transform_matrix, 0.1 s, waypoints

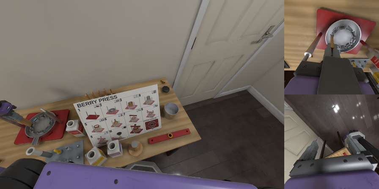R 450 -670 353, 0 0 -100, -100 6 0, 94. L 312 712 137, 0 0 -100, 23 -97 0, 8. Base. Head 6 54. Camera 123 7 723, 58 6 -81, 10 -100 0
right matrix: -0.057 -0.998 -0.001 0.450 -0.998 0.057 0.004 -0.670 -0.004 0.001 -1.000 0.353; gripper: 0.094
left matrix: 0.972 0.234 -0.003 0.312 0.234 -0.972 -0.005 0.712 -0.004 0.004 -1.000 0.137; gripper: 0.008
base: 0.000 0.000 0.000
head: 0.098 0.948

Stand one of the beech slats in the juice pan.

right matrix: -0.057 -0.998 -0.001 0.450 -0.998 0.057 0.004 -0.669 -0.004 0.001 -1.000 0.354
left matrix: 0.972 0.233 -0.003 0.312 0.233 -0.972 0.003 0.713 -0.002 -0.003 -1.000 0.130; gripper: 0.000
base: 0.000 0.000 -0.001
head: 0.093 0.944
